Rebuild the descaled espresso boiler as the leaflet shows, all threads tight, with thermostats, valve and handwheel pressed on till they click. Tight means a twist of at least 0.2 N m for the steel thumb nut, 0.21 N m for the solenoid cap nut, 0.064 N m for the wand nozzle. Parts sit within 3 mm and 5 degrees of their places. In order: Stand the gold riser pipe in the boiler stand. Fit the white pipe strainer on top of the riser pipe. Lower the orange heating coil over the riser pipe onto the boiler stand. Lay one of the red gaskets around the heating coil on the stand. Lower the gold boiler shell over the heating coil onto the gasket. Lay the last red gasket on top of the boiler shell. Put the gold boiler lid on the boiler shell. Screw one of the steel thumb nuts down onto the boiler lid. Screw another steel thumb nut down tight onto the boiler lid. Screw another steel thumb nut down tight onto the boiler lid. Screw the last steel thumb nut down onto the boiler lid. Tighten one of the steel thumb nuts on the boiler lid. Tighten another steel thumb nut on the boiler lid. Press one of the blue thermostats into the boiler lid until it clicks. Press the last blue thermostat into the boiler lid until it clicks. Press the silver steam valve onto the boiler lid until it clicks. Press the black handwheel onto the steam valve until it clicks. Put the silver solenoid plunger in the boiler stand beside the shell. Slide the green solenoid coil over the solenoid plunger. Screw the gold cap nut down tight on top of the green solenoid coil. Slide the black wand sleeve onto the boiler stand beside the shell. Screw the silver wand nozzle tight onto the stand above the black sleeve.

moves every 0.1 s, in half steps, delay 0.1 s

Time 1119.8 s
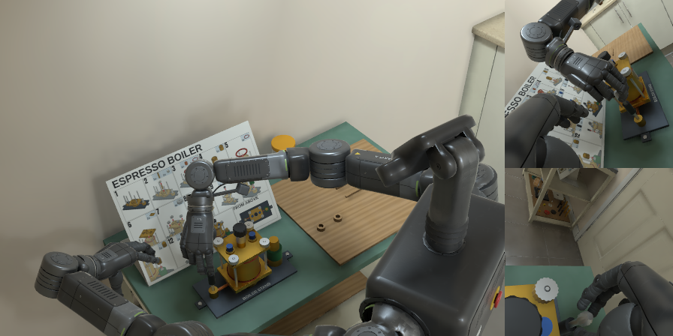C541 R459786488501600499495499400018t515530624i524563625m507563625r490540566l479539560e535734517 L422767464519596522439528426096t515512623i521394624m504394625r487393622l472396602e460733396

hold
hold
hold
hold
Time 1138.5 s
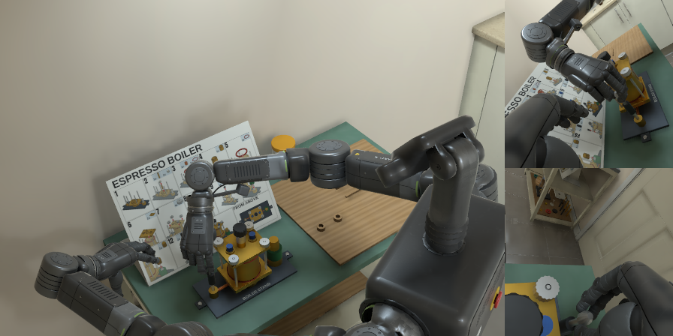C541 R459786489500600500490500400011t515534625i524560626m507559625r490540566l478539559e534735517 L422767464519596522439529426096t515512623i521394624m504394625r487393622l472396602e460733396

R503498502500522500500t500501499i499497499m500499499
R503498502500552500500t501507498i499493499m499497498r500500499
R505498503500584500500t501514496i499491498m499495497r500500497l501500497e563506571
R506496501500594500500t502517494i498490497m499493497
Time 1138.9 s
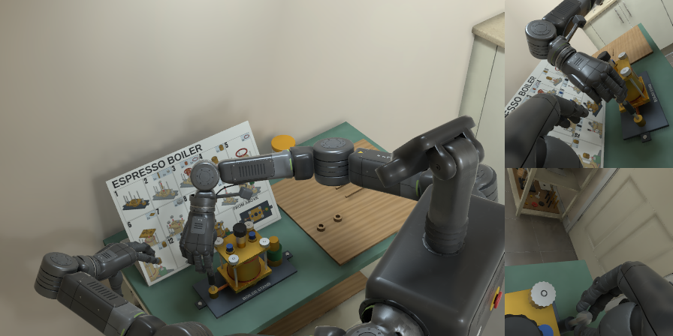C541 R459787489500600500472501404009t515534624i524559626m506557625r490540566l478539559e539736522 L422767464519596522439529426096t515512623i521394624m504394625r487393622l472396602e460733396

R505496499499588502500r500500497
R504496498499582502500t504514495i497489496r500500497l501500498
R504496498499580502500i498488496l501500498
R504496498500582500500r500500497l500500498e512492511
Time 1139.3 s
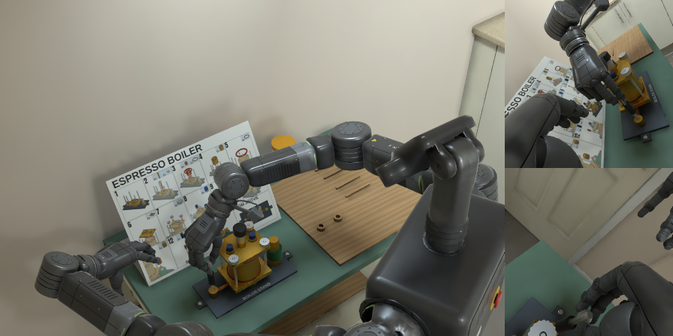C541 R460787489500600500421500438005t513537624i524559626m506555624r490540562l479539556e550734533 L422767464519596522439528426096t515512623i521394624m504394625r487393622l472396602e459733396

R502496497500582500500l500500498
R502496497500584500500t505515495r500501497l500500498
R502496497500592500500
R500496496500602500500t506515495m500496498r500501498l500501498
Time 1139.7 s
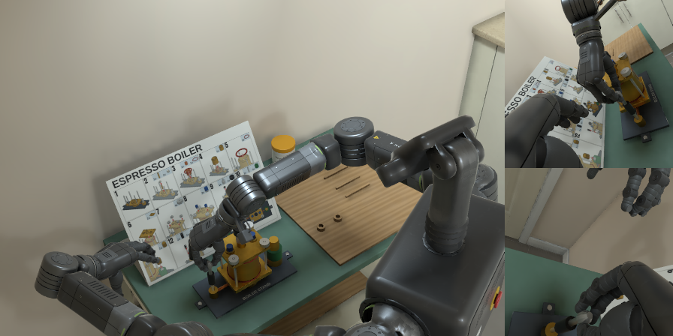C541 R460787489500600500400500491005t513537624i525558626m506554624r490540559l479539553e551733534 L422767464519596522439528426096t515512623i521394624m504394625r487393622l472396602e459733396

R500496496500614500500e443512442
R499496497500620500500
R498496496501624498500t507516495i497490496m500497499r499501499l500501499
R497496498501626498500e428512397
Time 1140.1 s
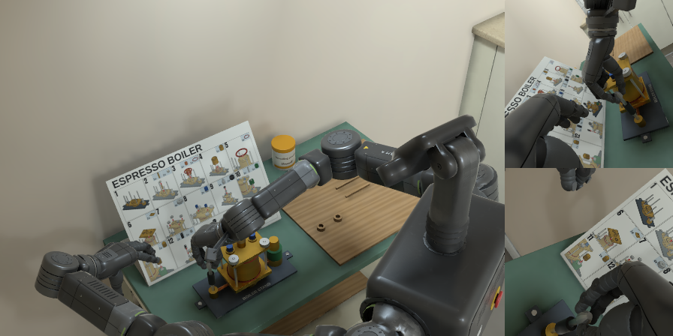C541 R460787488500600499422500563005t512536624i525557626m506554624r490541557l479540552e541736524 L423767464519596522439528426096t515512623i521394624m504394625r487393622l472396602e460733397

R499498497501624498500e428482397
R499498497501616498500t508517494r500502499l500501500e435452403
R498496499503576499500
R500496500501532498500
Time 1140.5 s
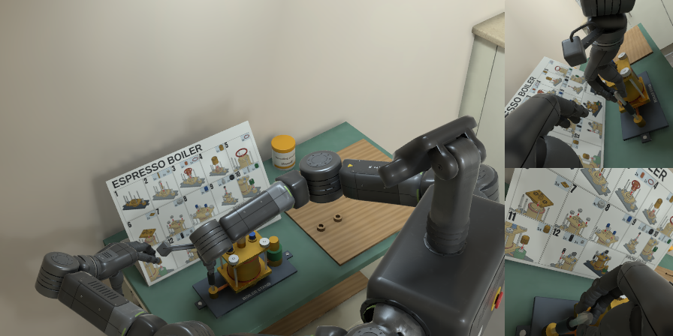C541 R460787488500600499497501600005t512536624i524557625m506554624r490542556l478541551e527734505 L423767464519596522439528426096t515512623i521394624m504394625r487393622l472396602e460733397

hold
R499496502500502500500
hold
hold
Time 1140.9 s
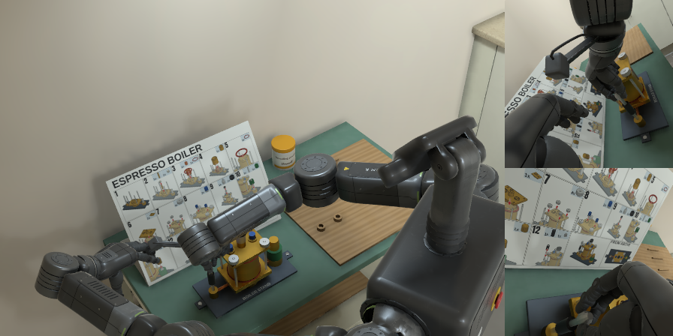C541 R460787488500600500511500599005t512536624i524558626m505555625r490543556l478542551e525732501 L423767464519596522439528426096t515512623i521394624m504394625r487393622l472396602e460733397

R499496502498498499500t505508498i499495498m500498499
R499496502498496499500t500499500i500499500m500499500
R499496502498484499500i500501500m500501500e504490514
R499498502500466500500t500499500i500502500m500502500
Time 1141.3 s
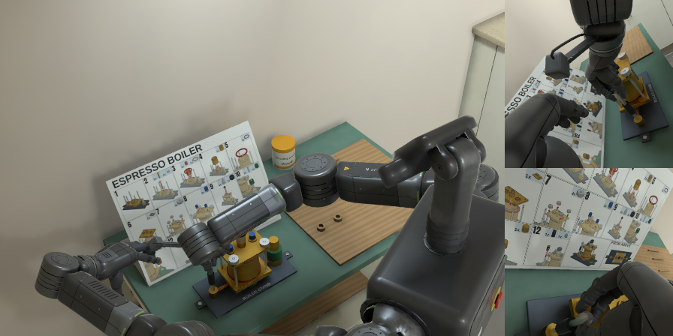C541 R460786488500600500509500600007t512535624i524558626m505555625r490543556l478542551e526732501 L423767464519596522439528426096t515512623i521394624m504394625r487393622l472396602e460733397

R502498501500430500500t501499500i500503500m500503500
R502496501498396499500t501498500i500503500m500503500e545480587
R503496502498380499500t503495500i500505500m501508500r500498504l501498502
R506498501498374499500t504495500m501508500l500499503e566478595
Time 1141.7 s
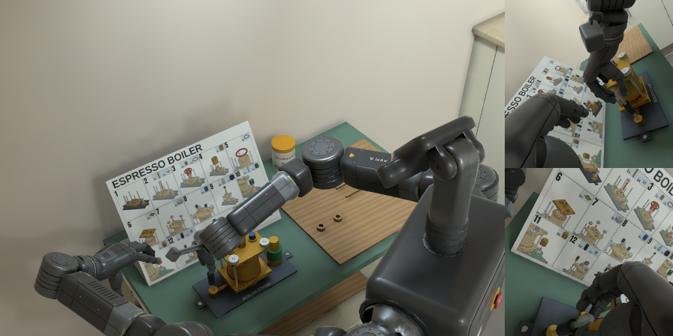C541 R459786488500600500455500589014t512532625i524562626m505559625r490543556l478542551e531730513 L422767464519596522439529426096t515512623i521394624m504394625r487393622l472396602e460733397

R508498502500374500500i499502500m501505501r500498507l501498505
R506498501500376500500t501500500r500500504l500499504e567484573
R503496502500390500500m500499500r500500504e553476553
R503496502498404499500r500500502l500500502
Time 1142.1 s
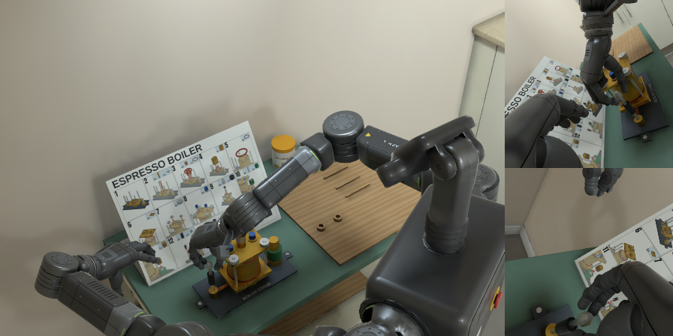C541 R460786488500600501403500523022t515528625i523564626m506565626r490541563l478540556e544726530 L422767464519596522439528426096t515512623i521394624m504394625r487393622l472396602e459733396

R501498503498414499500r500500502e521486519
R501498503497420501500r500500502l501500502
R499496502499426502500
R499496502499430502500r500499501
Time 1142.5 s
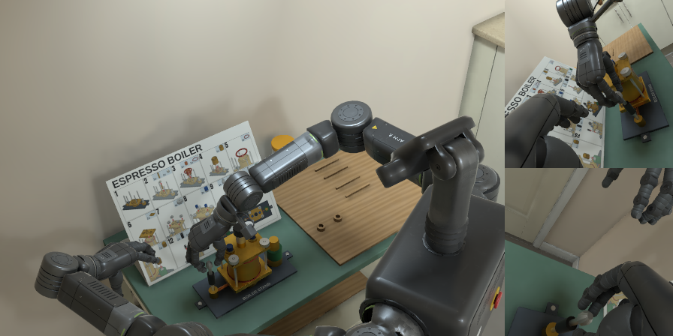C541 R460786489501600500407501464021t515529625i523564626m506564625r490541565l479540558e549723535 L422767464519596522439528426096t515512623i521394624m504394625r487393622l472396602e459733396

R500498500499426502500l500499501
R502498501500420500500e478566467
R502498501500416500500e464568450
R503500499500416500500
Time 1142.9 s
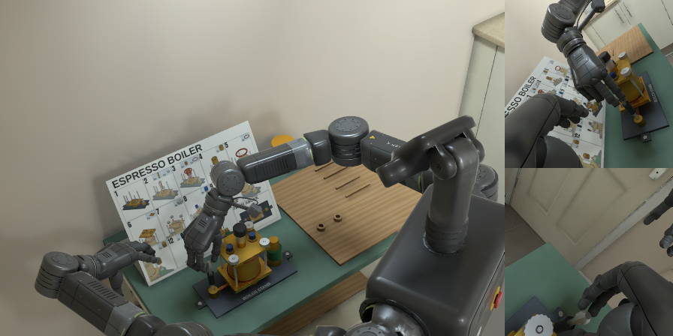C541 R459786489500600500438500421021t515529625i523564626m506564625r490540566l479539560e547731532 L422767464519596522439528426096t515512623i521394624m504394625r487393622l472396602e459733396

R503500499500414500500
R501498498500412500500
R501498498500440500500
R503496499502474501500
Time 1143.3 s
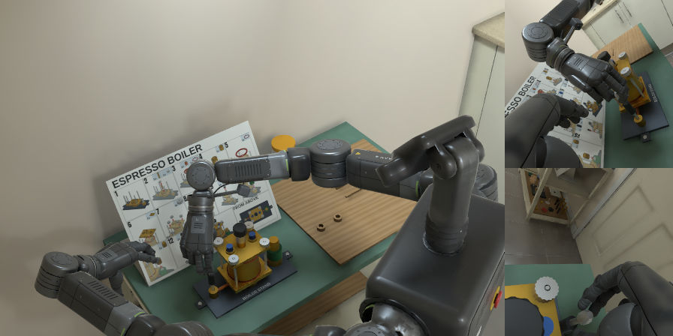C541 R459786489501600499493499400021t515529625i523564626m506564625r490540566l478539560e535735517 L422767464519596522439528426096t515512623i521394624m504394625r487393622l472396602e460733396

R505498503502494501500
hold
R503498502
Rt500505500i500495500m500496500
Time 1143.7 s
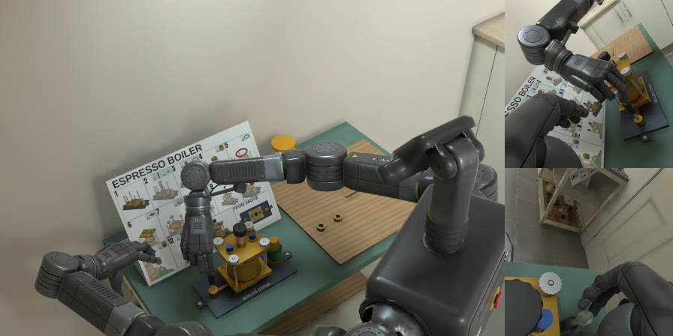C541 R459786489500600500499500400021t515529625i523564626m506564625r490540566l478539560e532734514 L423767464519596522439528426096t515512623i521394624m504394625r487393622l472396602e460733396

R503496499i500494500m500495500
R504496500500502500500t500505500i500494500m500495500
Rt500505500i500499500m500495500
R505498503500506500500t500505500i500500499m500495500
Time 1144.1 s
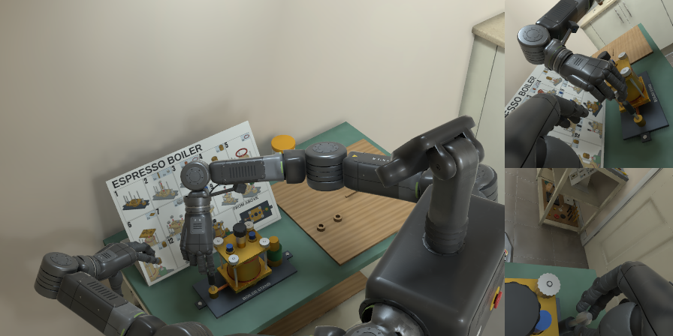C541 R459786489500600500498500400011t515534625i524560626m506559625r490540566l478539560e532734514 L422767464519596522439529426096t515512623i521394624m504394625r487393622l472396602e460733396

R505498503500510500500t500501500i500497499m500499500
R505498503500524500500t501508497i499492498m500497498r500500499l500501499
R503498502502554501500t502516494i498488497m500492496r500500497l501500498
R505498503502580501500t503523490i497486495m499489494l501501497e564512573
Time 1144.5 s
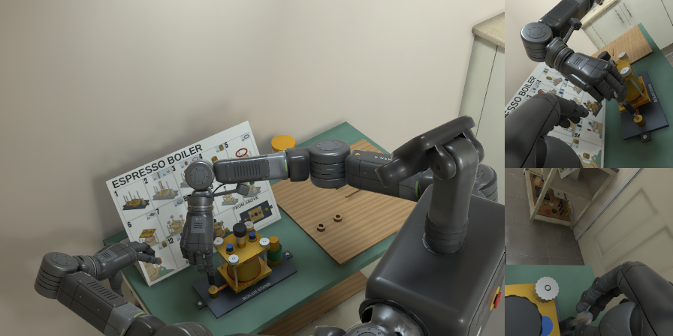C541 R459786489501600500485500401008t514536624i524559626m506558625r490540565l478539559e535735517 L422767464519596522439529426096t515512623i521394624m504394625r487393622l472396602e460733396

R505498503499592502500t503521491r500500497
R504498500499592502500r500500497l501500497
R504498500499588502500t503519492r500500497l500500498
R503496499499576502500r500500497l500500498
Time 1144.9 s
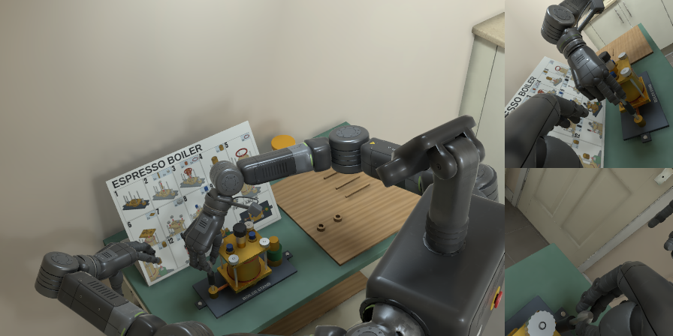C541 R460786489500600501430501429006t515538624i524559626m505557625r490540561l479539556e547736530 L423767464519596522439528426096t515512623i521394624m504394625r487393622l472396602e460733396

R502496501499548502500r500500497l500500498
R502496501
Rt502517494i498488496m500492497r500501498l500501498
R502496501500500500500t502519493i498487495m500491496
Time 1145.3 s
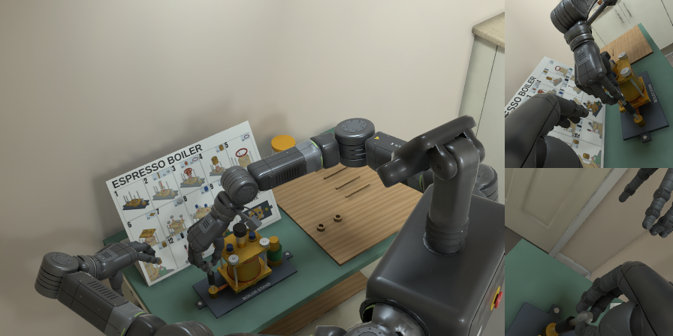C541 R460786489500600500413500451006t515537624i524558626m505557625r490540558l479540553e551734534 L422767464519596522439528426096t515512623i521394624m504394625r487393622l472396602e460733396

Rt502520492
R503498499500522500500r499501499l500501499e504516498
R504498500501554498500t501517493i497489496m500493496e507540492
R504496500500560500500t501514495i497491497m500495497r500501499l500501499
R502496501499536502500t502514495m500493497r500501499
